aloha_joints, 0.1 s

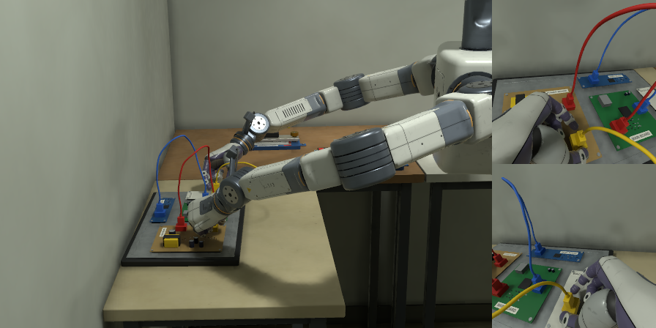R joints 68 39 -84 71 113 -26 15, 688 -105 48, -7 72 -69, 99 14 3, 16, tips 15 26 124, 15 69 125, 6 44 69, -10 41 62, -22 40 56. L joints 83 48 -106 85 99 -18 51, 654 154 48, -4 -71 -71, -99 -6 12, 15, tips 15 -25 124, 16 -68 126, 6 -43 70, -10 -41 62, -22 -40 56. Torso joints 692. Base. Camera 332 1670 678, 15 -94 -30, -99 -15 -3
[1.448, 0.833, -1.854, 1.478, 1.721, -0.318, 0.883, 0.16, 0.015, -0.025, 0.124, 0.016, -0.068, 0.126, 0.006, -0.043, 0.070, -0.010, -0.041, 0.062, -0.022, -0.040, 0.056, 1.194, 0.676, -1.465, 1.240, 1.979, -0.445, 0.254, 0.17, 0.015, 0.026, 0.124, 0.015, 0.069, 0.125, 0.006, 0.044, 0.069, -0.010, 0.041, 0.062, -0.022, 0.040, 0.056, 0.692, 0.000, 0.000, 0.000]

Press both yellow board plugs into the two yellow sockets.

[1.452, 0.853, -1.837, 1.486, 1.742, -0.339, 0.855, 0.16, 0.015, -0.025, 0.124, 0.015, -0.068, 0.126, 0.006, -0.043, 0.073, -0.010, -0.041, 0.064, -0.021, -0.039, 0.058, 1.202, 0.695, -1.455, 1.251, 1.983, -0.463, 0.252, 0.16, 0.015, 0.026, 0.125, 0.014, 0.068, 0.125, 0.006, 0.044, 0.070, -0.010, 0.041, 0.064, -0.022, 0.040, 0.058, 0.692, 0.000, 0.000, 0.000]
